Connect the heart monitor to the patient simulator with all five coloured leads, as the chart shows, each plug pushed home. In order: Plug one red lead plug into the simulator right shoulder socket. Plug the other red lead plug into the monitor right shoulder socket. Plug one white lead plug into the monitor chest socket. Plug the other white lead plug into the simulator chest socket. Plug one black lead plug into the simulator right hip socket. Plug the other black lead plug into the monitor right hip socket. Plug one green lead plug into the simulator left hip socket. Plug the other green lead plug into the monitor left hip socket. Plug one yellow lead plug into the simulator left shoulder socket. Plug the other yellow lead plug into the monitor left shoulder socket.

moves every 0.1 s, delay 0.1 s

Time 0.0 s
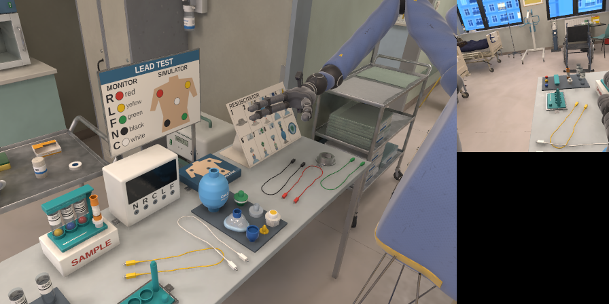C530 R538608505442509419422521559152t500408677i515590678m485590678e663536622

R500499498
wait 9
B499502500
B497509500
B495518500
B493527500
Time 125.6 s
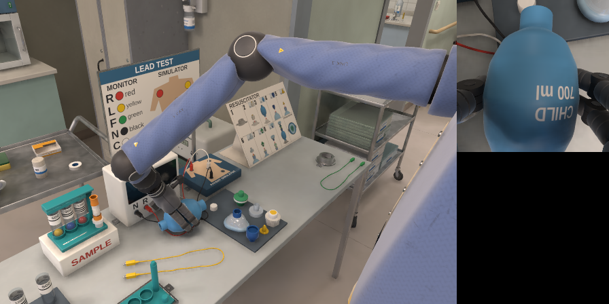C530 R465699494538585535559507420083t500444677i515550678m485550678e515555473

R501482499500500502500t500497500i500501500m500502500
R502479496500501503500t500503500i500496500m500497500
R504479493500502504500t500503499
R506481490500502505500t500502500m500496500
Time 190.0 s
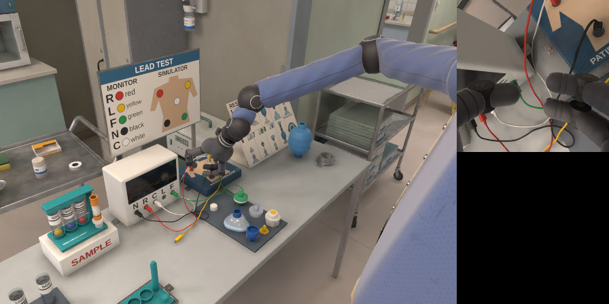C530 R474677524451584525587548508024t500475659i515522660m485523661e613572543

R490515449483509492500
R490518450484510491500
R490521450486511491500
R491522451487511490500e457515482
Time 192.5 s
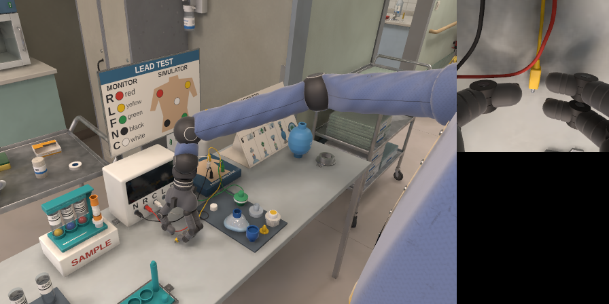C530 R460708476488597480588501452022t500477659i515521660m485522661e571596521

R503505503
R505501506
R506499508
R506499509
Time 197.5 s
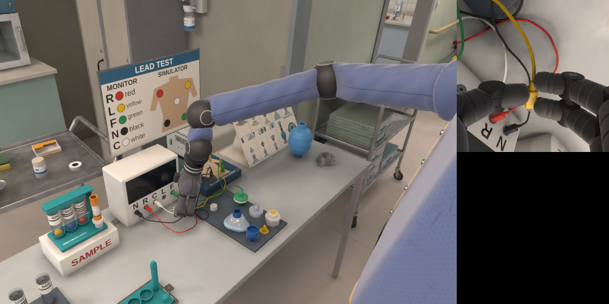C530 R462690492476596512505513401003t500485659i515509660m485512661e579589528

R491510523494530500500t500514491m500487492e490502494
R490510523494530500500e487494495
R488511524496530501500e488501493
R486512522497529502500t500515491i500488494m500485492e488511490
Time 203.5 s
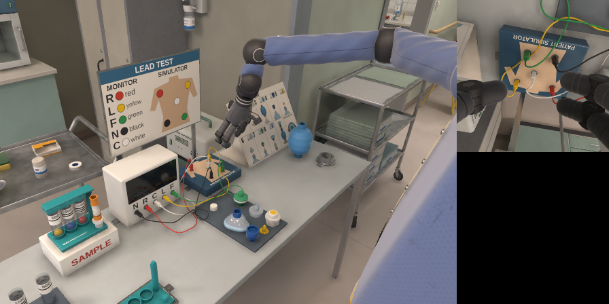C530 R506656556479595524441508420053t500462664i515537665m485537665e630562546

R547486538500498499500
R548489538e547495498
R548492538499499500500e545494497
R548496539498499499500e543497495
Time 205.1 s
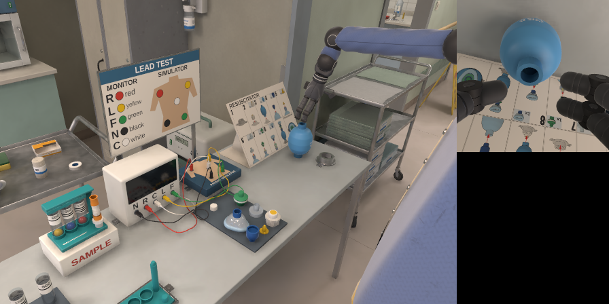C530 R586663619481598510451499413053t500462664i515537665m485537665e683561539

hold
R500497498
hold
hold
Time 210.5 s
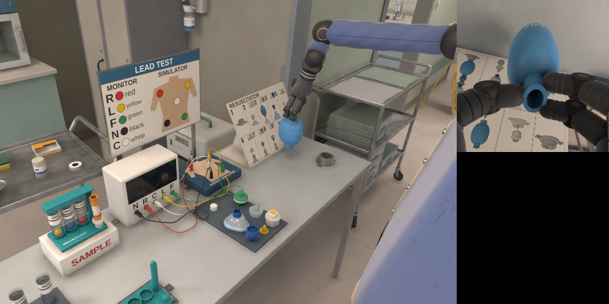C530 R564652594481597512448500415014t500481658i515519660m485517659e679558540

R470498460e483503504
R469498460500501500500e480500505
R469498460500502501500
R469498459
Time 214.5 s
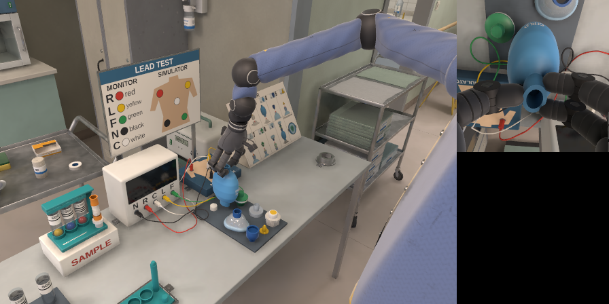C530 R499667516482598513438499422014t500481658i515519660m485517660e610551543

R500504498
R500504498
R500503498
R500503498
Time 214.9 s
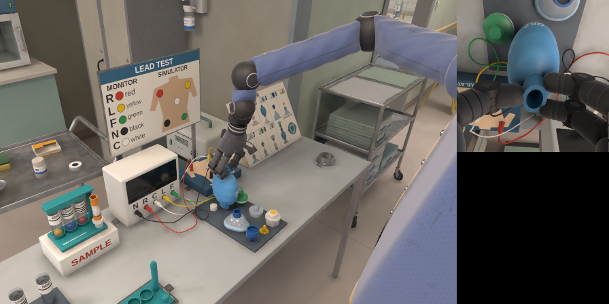C530 R499669516482598513438499422014t500481658i515519660m485517660e610553543

R500503498
R501504498
R500504499
R500503499e499500501
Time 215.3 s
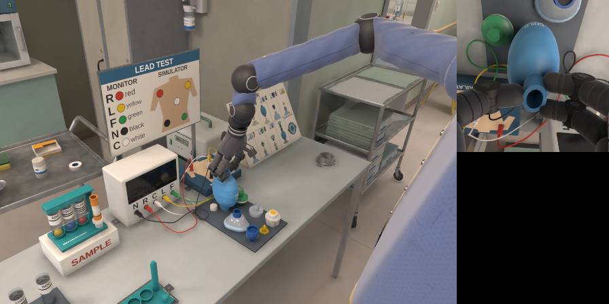C530 R499672516482598513438499422014t500481658i515519660m485517660e609554543

R500503498
R500498498
hold
hold
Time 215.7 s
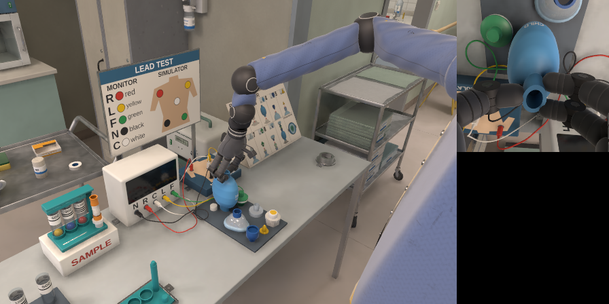C530 R499672516482598513438499422014t500481658i515519660m485517660e609554543

hold
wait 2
R501498498
R501499498t500509496i500488492m500493496
Rt500503499i500496498m500497499
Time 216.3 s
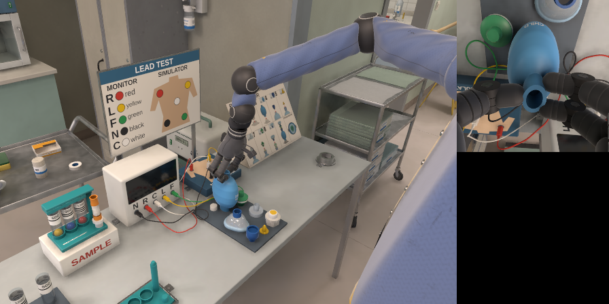C530 R499672516482598513438499422014t500481658i515519660m485517660e609554543

Rt500499500i500501500m500501500
Rt500498500i500502500m500502500
Rt500497500i500503500m500503500
Rt500496500i500504500m500504500
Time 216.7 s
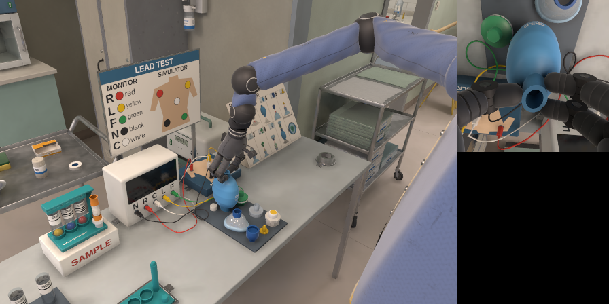C530 R499672516482598513438499422020t500478658i515521660m485519660e609554543

Rt500488501i500513500m500514500
Rt500483503i500515503m500517503
Rt500488503i500511503m500513503
hold
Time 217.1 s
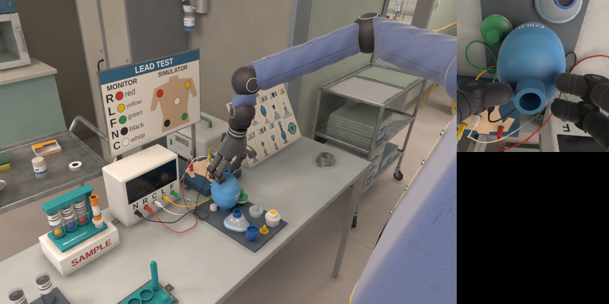C530 R499672516482598513438499422046t500464660i515534662m485533662e609554543

hold
hold
R502489498t500499502i500503503m500502503
R504478496
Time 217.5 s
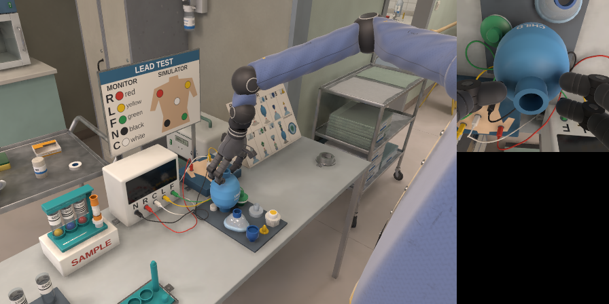C530 R500671516482598513438499422053t500461662i515537664m485537664e610553543

R507468494501500500500t500500501
R513463494t500498503i500502504m500502504
R521462497501499500500t500498503
R529466499502499500500
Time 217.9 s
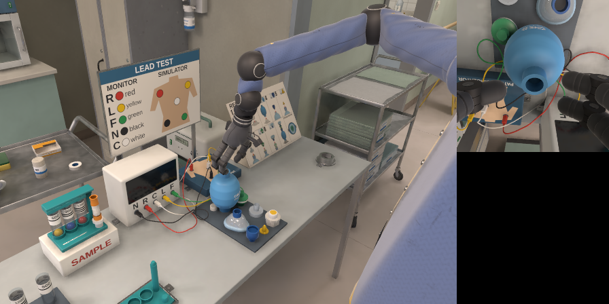C530 R504658514482597514438500422058t500460665i515540668m485540668e613548544

R535471501503499500500
R537473501503499500500
R537474501503499500500e537484502
R537474501503499499500
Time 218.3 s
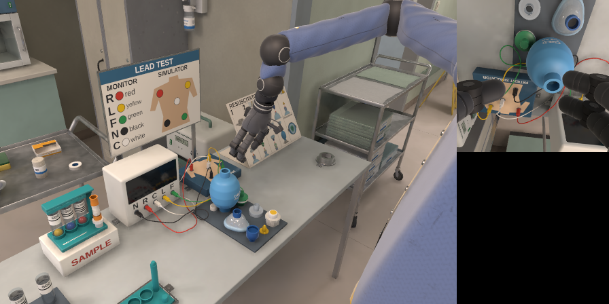C530 R521645515480596518440503420059t500459666i515541669m485540669e631539545

R537474501503499499500
R536475501502499500500
R530479501502499500500e534484497
R523484500502499499500e523478496
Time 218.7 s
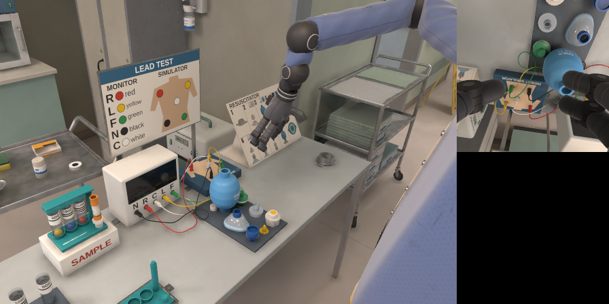C530 R536635516479595522441505420059t500459666i515541669m485540669e647532544

R511491499e511485497
R503497499
R500499499
hold
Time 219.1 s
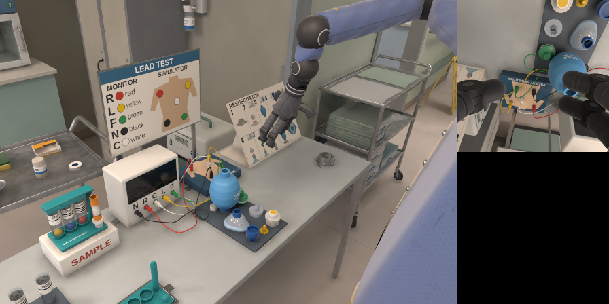C530 R539633516480595522441506419059t500459666i515541669m485540669e649528544

hold
hold
hold
hold
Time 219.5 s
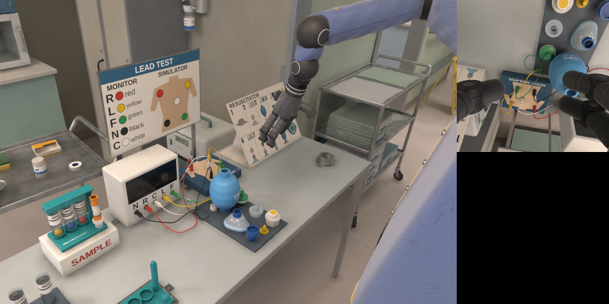C530 R539633516480595522441507419059t500459666i515541669m485540669e649528544

hold
hold
hold
hold
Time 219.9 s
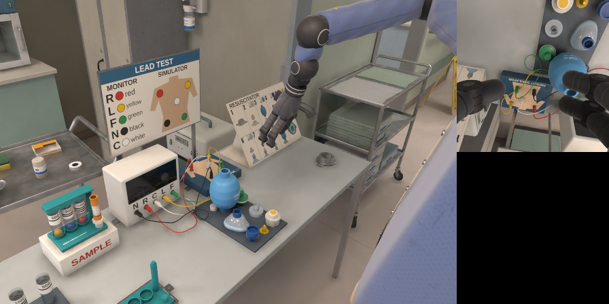C530 R539633516480595522441507419059t500459666i515541669m485540669e649528544

hold
hold
hold
hold
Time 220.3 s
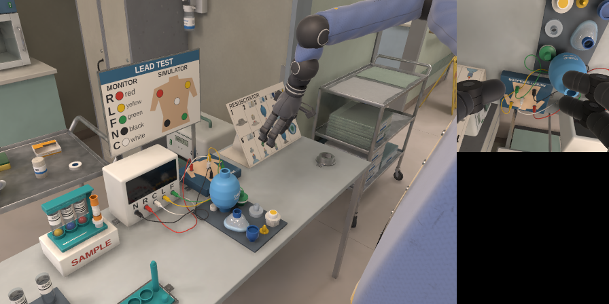C530 R539633516480595522441507419059t500459666i515541669m485540669e649528544

done
